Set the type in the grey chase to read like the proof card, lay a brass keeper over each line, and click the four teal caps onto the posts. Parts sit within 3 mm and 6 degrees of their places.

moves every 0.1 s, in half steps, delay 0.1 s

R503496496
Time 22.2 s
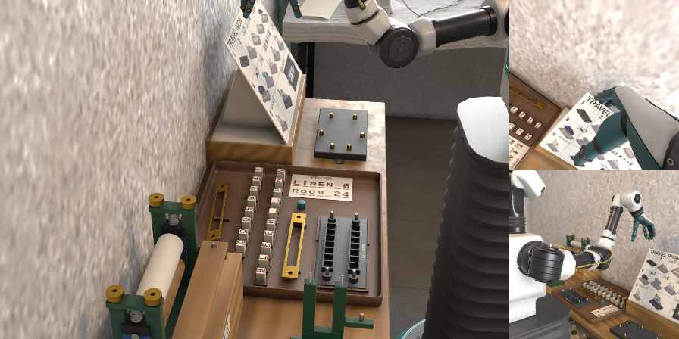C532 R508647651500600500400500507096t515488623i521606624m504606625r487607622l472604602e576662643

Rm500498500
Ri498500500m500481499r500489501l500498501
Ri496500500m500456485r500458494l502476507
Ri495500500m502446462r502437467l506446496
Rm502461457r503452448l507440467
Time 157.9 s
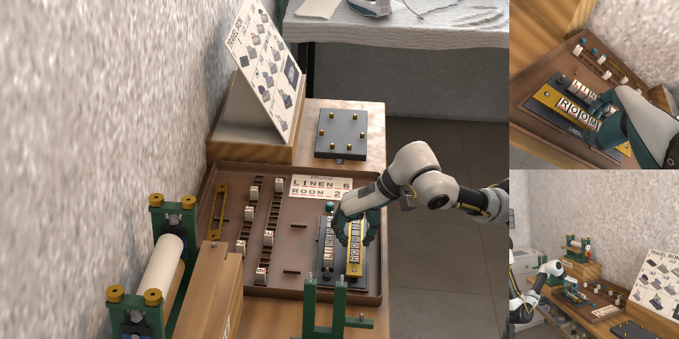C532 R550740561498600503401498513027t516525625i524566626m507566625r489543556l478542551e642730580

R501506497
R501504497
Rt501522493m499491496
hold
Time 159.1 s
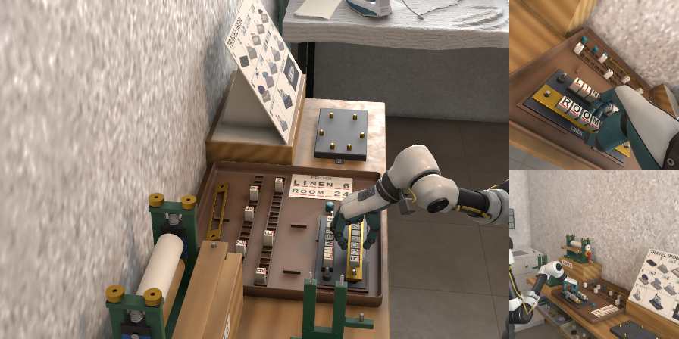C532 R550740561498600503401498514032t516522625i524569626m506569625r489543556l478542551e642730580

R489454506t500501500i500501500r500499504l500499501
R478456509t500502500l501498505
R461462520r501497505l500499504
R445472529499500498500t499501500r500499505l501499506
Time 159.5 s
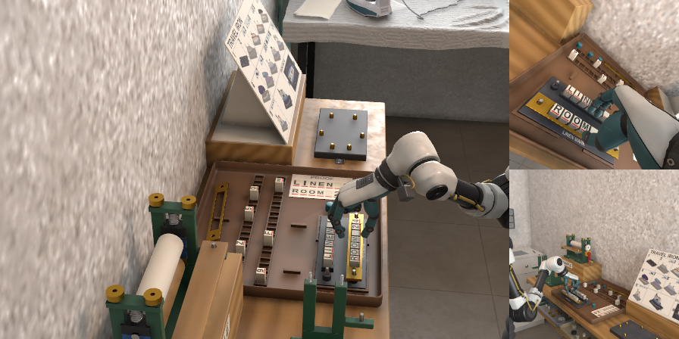C532 R548732562498600503401497514032t516523625i524570626m506569625r490541560l478540554e633727584

R426484541r500500505
R412492548497500499500l501499504
R404496554r500500502l500500502
R401496556497500499500
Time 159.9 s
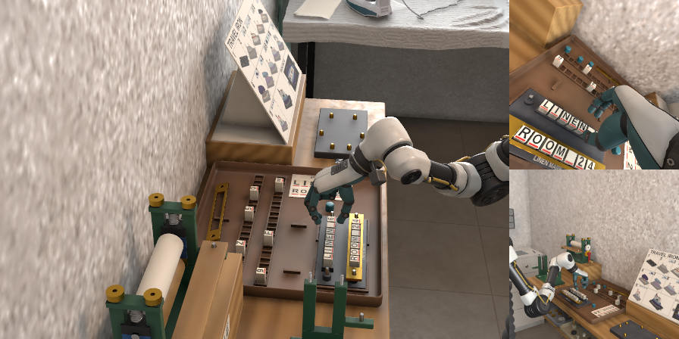C532 R535730570499600502401499513031t515523625i524570626m506569625r490541565l479539559e623721594

R397496558
R398496555498500501500
R407496551498500501500
R418496545
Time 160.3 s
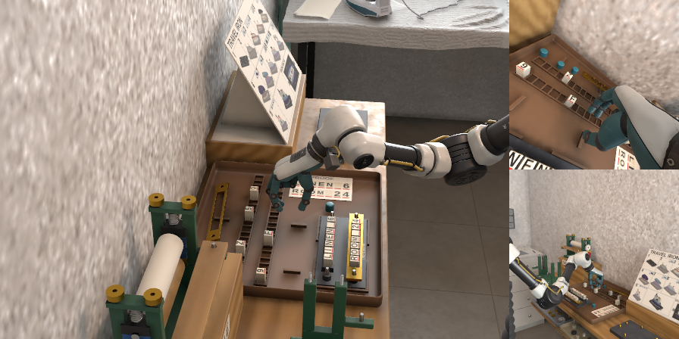C532 R512730582501600500401500513031t515523625i524570626m506569625r490540566l478539560e607710597

R437496535
R457498522
R480498510
R495498503
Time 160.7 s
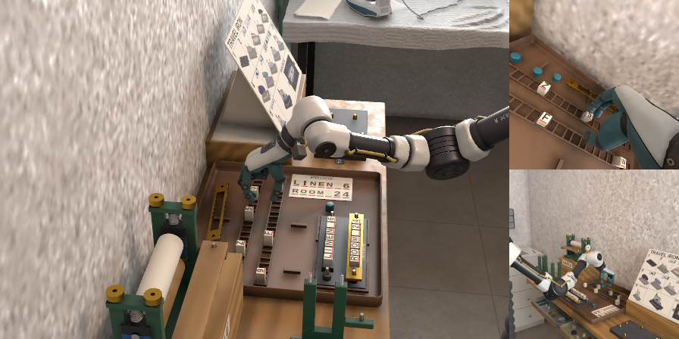C532 R501730589501600500401501513031t515523625i524570626m506569625r490540566l478539560e601706594

R502496499
R504496498500500500500
hold
hold
R502496499 B503498500
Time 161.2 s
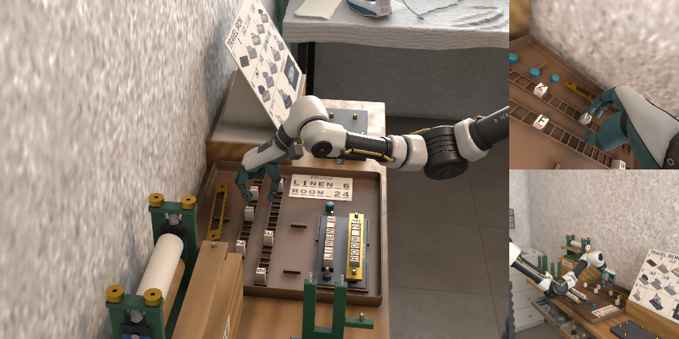C532 R500730589501600500401501513031t515523625i524570626m506569625r490540566l478539560e600705594

B509494500
B515491500
B515491500
hold
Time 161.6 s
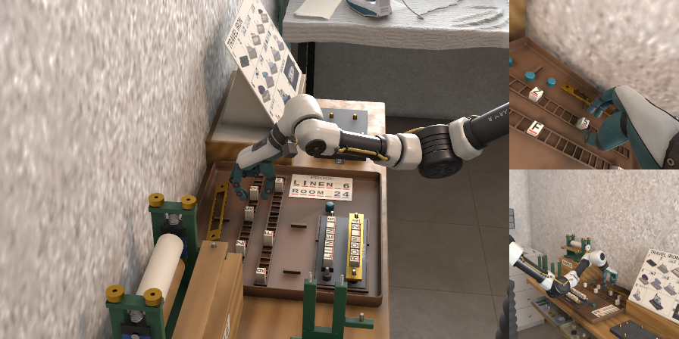C532 R494730591501600500401501513031t515523625i524570626m506569625r490540566l478539560e594705594

hold
hold
hold
hold
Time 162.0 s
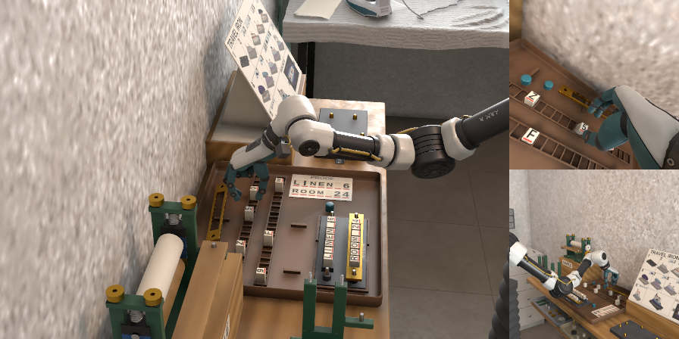C532 R495729590500600500401500513031t515523625i524570626m506569625r490540566l478539560e595705595

hold
hold
hold
hold
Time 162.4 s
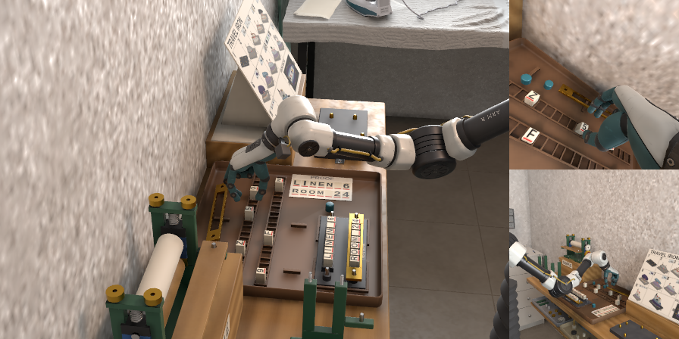C532 R493730590501600500401501513031t515523625i524570626m506569625r490540566l478539560e594705594

hold
hold
R484500508501498502500t500506500i499492500m500495500
R465506520500496504500
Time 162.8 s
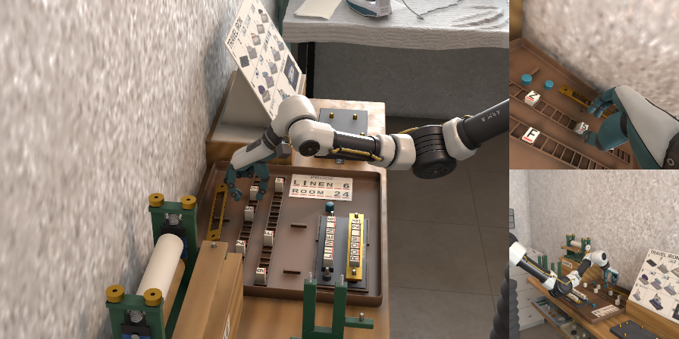C532 R494730590500600500401500513031t515524625i524570626m506569625r490540566l478539560e594705594

R449512529501492506500t500506500i500492499m500495500
R445516533502490508500t500505500m500495500
R455518526502492508500t500505499i500496499m500497499
R471522517501496506500t500501500i500499500m500499500
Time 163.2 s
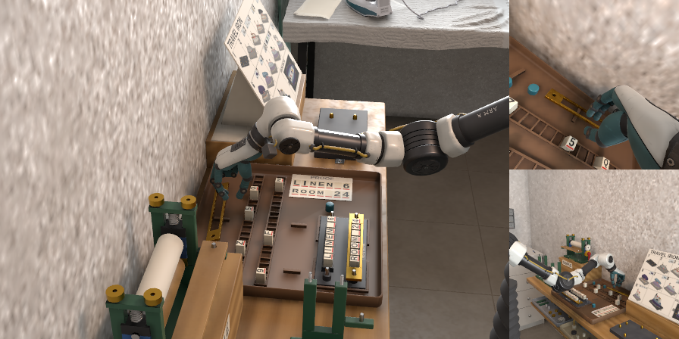C532 R483733596497600500400497508015t515531625i524561625m506562625r490540566l478539560e589701592

R489528508t500501500i500501500m500499500
R498528501
R504520498
hold
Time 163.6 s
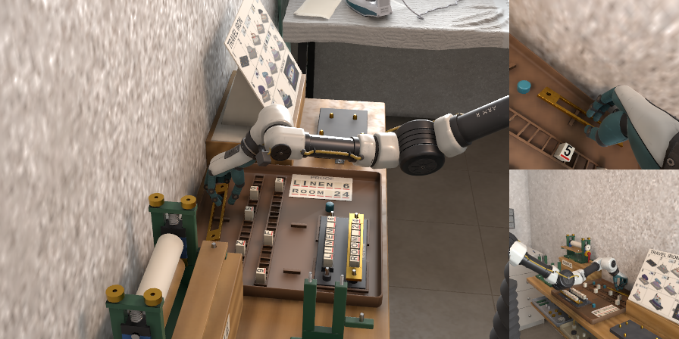C532 R480739598495600500400495507013t515533625i524561625m506561625r490540566l478539560e587700589

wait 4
R504494500
hold
hold
hold
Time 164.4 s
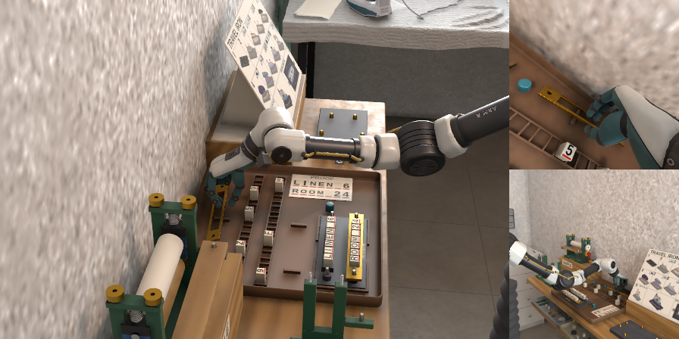C532 R480739598495600500400495507013t515533625i524561625m506561625r490540566l478539560e587700589

R502506499
R499514498
R498520496
R499514498
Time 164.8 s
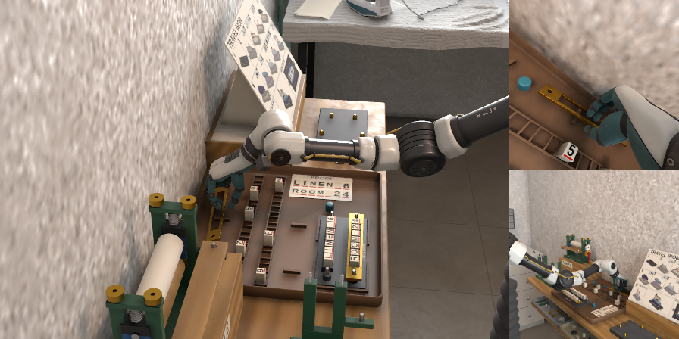C532 R480742598495600500400495507013t515533625i524561625m506561625r490540566l478539560e587700589

R502510499
R502502499
hold
hold
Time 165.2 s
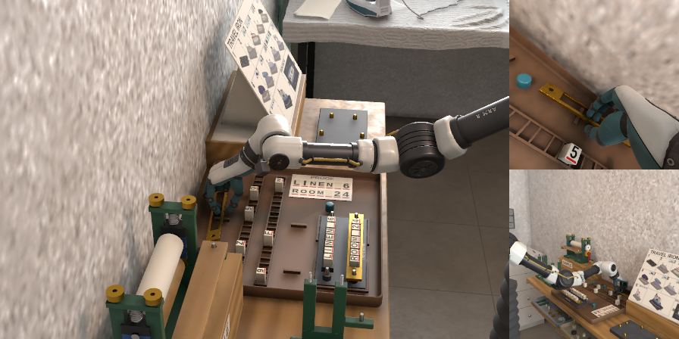C532 R479744598495600501400495507013t515533625i524561625m506561625r490540566l478539560e586700588

hold
Rt500505500i500496500m500495500
hold
Rt500505500i500495500m500495500
Rt500505500i500495500m500501500
Rt500500499i500495500
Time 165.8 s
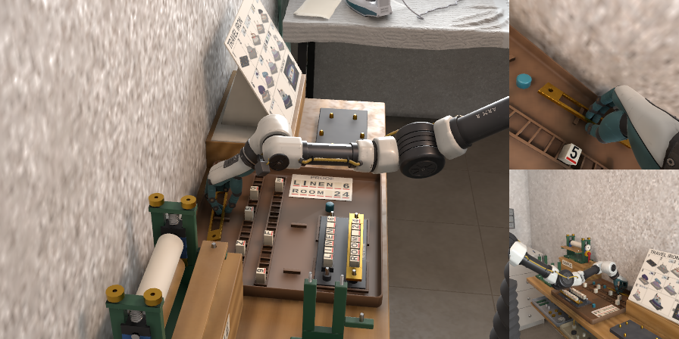C532 R479744598495600500400495507004t515538625i524556626m507557626r490540566l478539560e586700587

Rt500506498i499498499m500496498
Rt501514495i498494497m499491497r500500497l501500498
Rt502521492i497491496m499489496
Rt503521491i498490496m499490495r500500497l501500497
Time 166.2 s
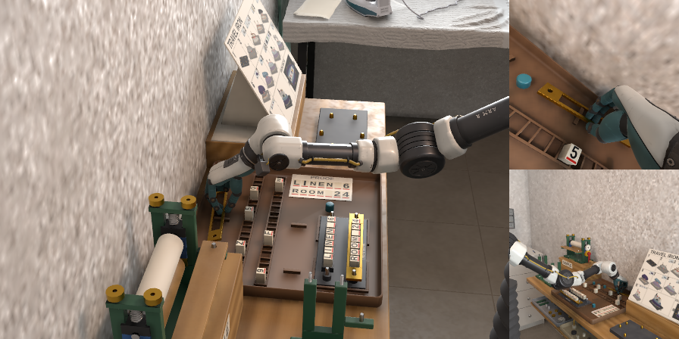C532 R479744598495600500400495507001t515539624i523555625m506556625r490540564l479539558e586700587

Rt503521491m499490495r500500497
Rm499489495l501500498
Rt503520492r500500497l500500498
Rl500500498
Rr500501497l500500498
hold
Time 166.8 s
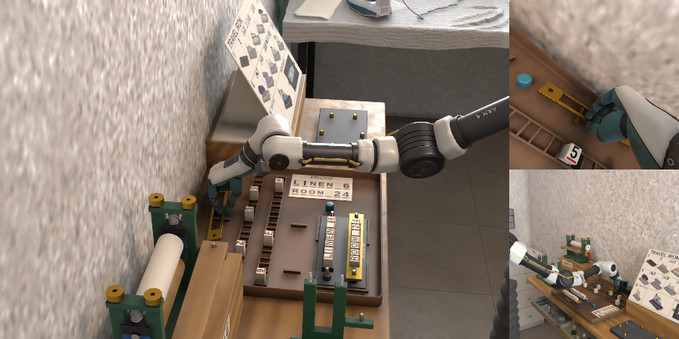C532 R479744598495600500400495507001t515540624i524555625m505555626r490540559l479539554e586700587

Rr500501498l500501498
hold
R504496500499500503500
R504494500499502507500i497490496r500501499l500501499
R504490500498506514500
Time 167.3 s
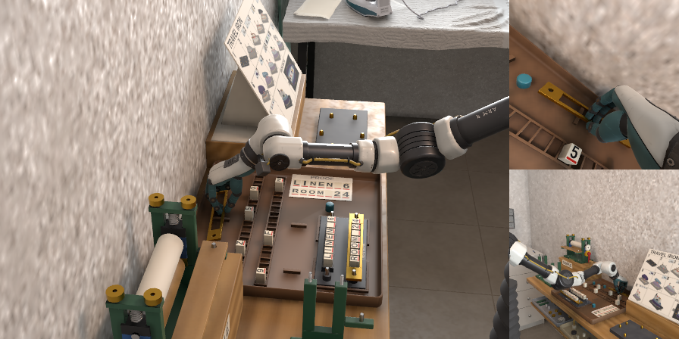C532 R479744598493600500400493507001t515540624i524555625m505555626r490541557l478541552e587701588

R506484499498508522500
R509480500496508522500m500489494r499501499l500501499
R513478502496506518500
R514484506498504513500t502514494i499493497m500494497
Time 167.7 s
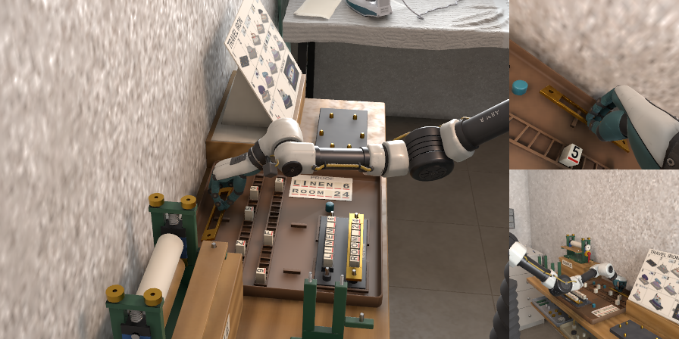C532 R480742598481598499402481512000t515545622i522553624m506551623r490542556l478542551e592705592

R514494506500504509500t502515493i499492497
R516506505499502507500m500494497
R513506502
R507500501499500503500
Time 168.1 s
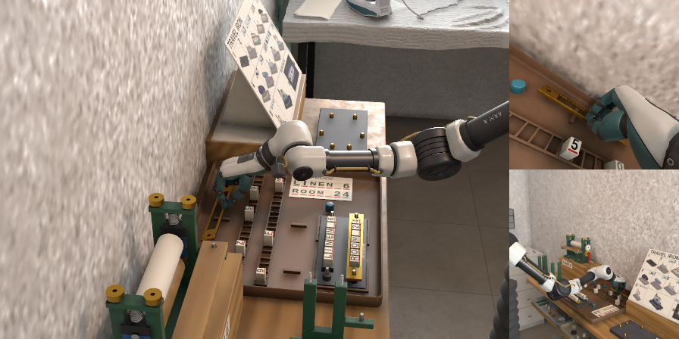C532 R482742599475597499404476514000t516546622i523553625m506551624r490543556l478542551e597708596

hold
Rt501514494
R502494499501500497500t501510496i499494498m499496498r500501499
R499486498502502490500t500503498i500499499m499501500r500499502l500499501
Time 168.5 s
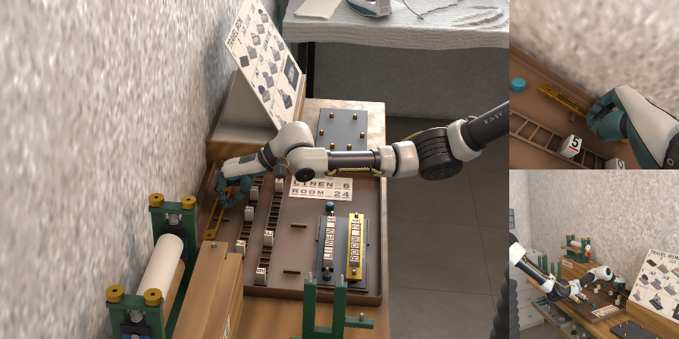C532 R482742599475597499404476514000t516546622i523553625m506551624r490543556l478542551e598708597

R495482496501504481500t499493500i501505500m500507501r500498506l501498505
R491482491501504477500t499487502i501508501m500510502r501497507l501497507
R488486490501504477500r500499507l501498507
R491490491501504481500m500504501
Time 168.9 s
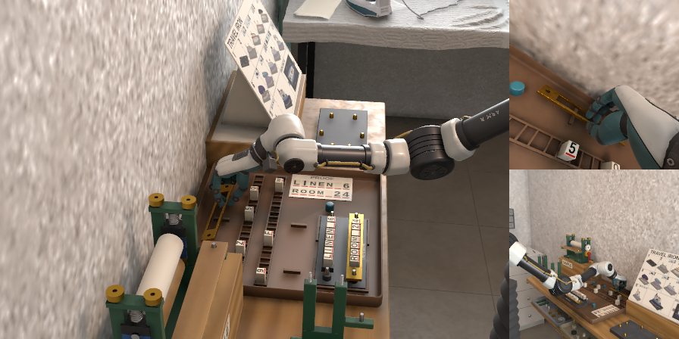C532 R481740599487599500402487516007t515537623i524559625m506559625r490540562l478539557e593705593

R496494493502502487500r500500502
Rt501500500i499500500m501500500r500500501
Rr500500501
hold
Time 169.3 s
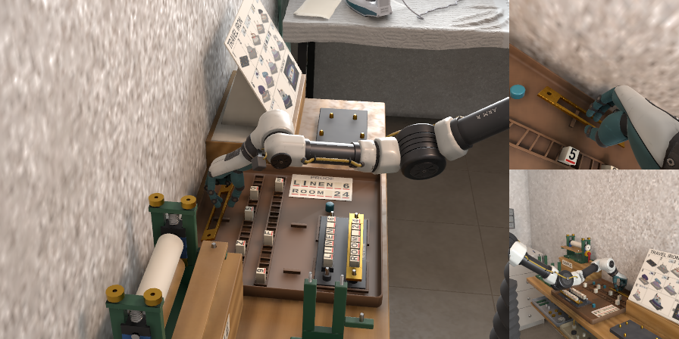C532 R480740598495600501402495517013t515533624i524561626m507561626r490540566l479539559e587701587

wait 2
R501500497
R499504498
R501506497
R502506499
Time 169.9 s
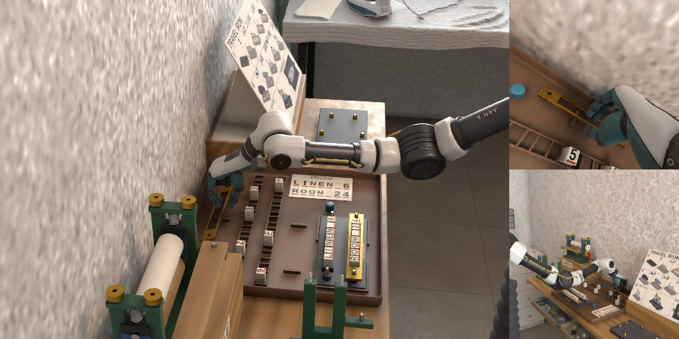C532 R480741598495600501402495517013t515533624i523561626m507561626r490540566l479539559e586701587

R502508499
R502508499
R502508499
R502506499
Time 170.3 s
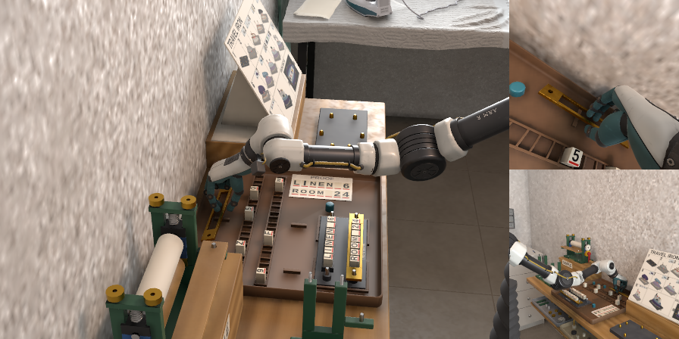C532 R479743598495600501402495517013t515533624i523561626m507561626r490540566l479539559e586701586

hold
R504500498
R504500500
hold
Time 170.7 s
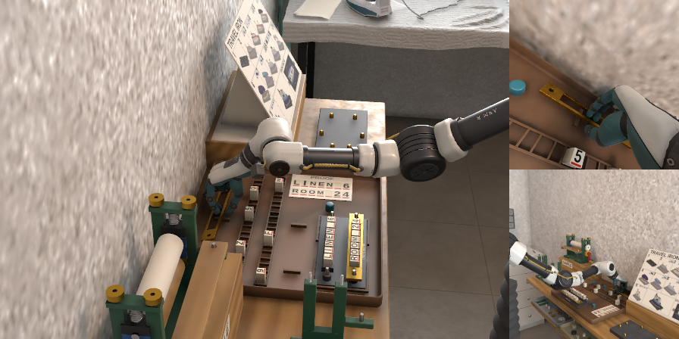C532 R479744598494600501402494517013t515533624i523561626m507561626r490540566l479539559e586701586

hold
R504498498
hold
R504500498
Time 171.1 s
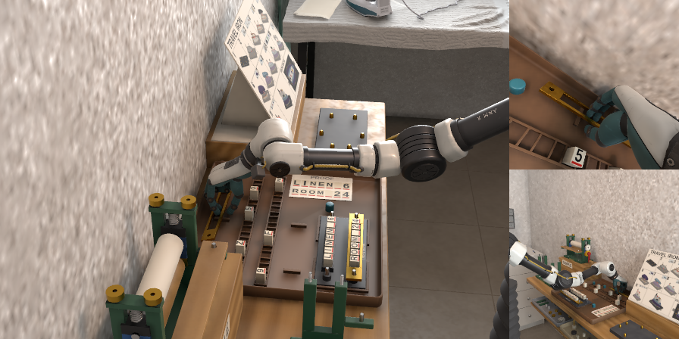C532 R479745598494600501402494517013t515533624i523561626m507561626r490540566l479539559e586701586

hold
R504496498
Rt499500501
hold
Rt499500500
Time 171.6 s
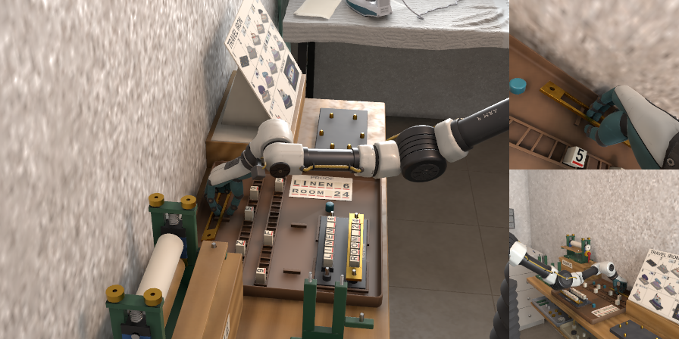C532 R480745598494600501402494517013t515533624i523561626m507561626r490540566l479539559e586701586

hold
hold
R503494501t500499500
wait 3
R504492498
R504492498
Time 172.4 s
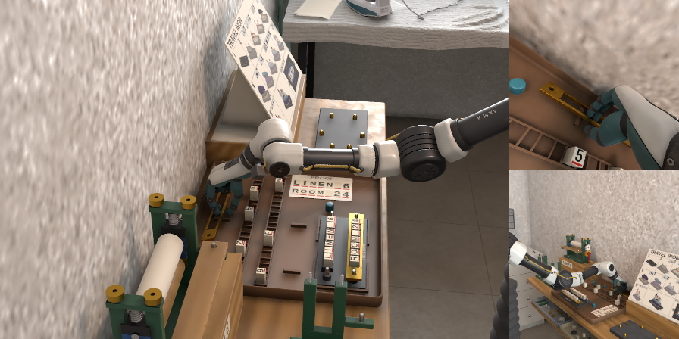C532 R479745598494600501402494517013t515533624i523561626m507561626r490540566l479539559e586701586

hold
hold
Rt500505500i500494500m500494500
hold
Rt500505500i500493500m500494500
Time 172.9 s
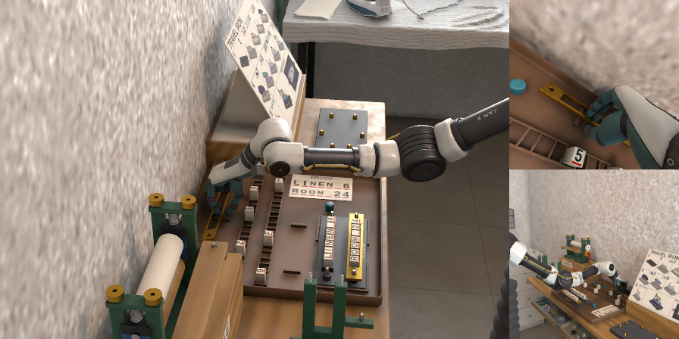C532 R480745598494600501402494517011t515534625i524560626m507559626r490540566l479539559e586701586

Rt500505500i500493499m500499499
Rt501505498i499497498m499497498
Rt501514495i498494497m499493497r500500498l500501498
Rt502521491i497491496m499490495r500500497l501500497
